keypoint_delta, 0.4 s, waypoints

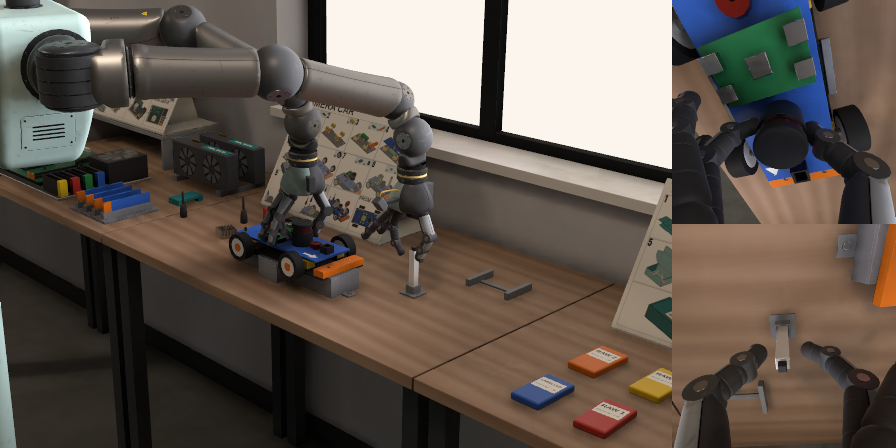R 148 747 1987, 0 100 0, -69 0 72, 32, tips 0 -25 145, 23 103 129, 0 24 147, -23 103 129. L -70 745 2093, -1 100 -1, 93 1 38, 38, tips 0 26 143, 23 -82 144, 0 -29 146, -23 -78 145. Base. Camera 1623, 0 33 94, 100 0 0

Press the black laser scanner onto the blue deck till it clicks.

R502501501498501502504501496t500499500i500500500m500500500r500500500 L501496500485501494512501505t500468486i500504501m500550473r500499500 B500500500
